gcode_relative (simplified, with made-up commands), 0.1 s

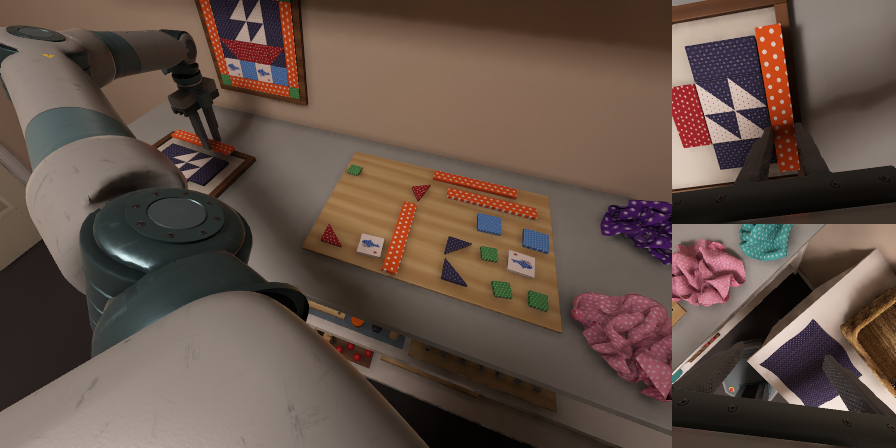R 452 -365 274, 0 0 -100, -32 -95 0, 128. L 272 901 54, 0 0 -100, 89 46 0, 34. Base. Head 52 50. Camera 100 62 582, 39 51 -77, 79 -61 0

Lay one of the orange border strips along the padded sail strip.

T2 G91 G1 X-1.8 Y-0.8 Z-5.6 A0.0 B0.0 C0.0 S26.6
